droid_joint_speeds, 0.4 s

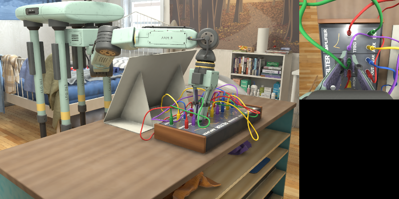R joints 40 113 -101 67 106 -93 115, 846 -107 81, 1 -17 -99, -100 1 -1, 10. Torso joints 602. Base. Camera 1338 -927 368, -64 73 -24, 76 65 0

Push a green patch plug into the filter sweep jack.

[0.00, -0.02, -0.01, 0.00, -0.02, 0.01, 0.00, 0.95, 0.000, 0.000, 0.000, 0.000]
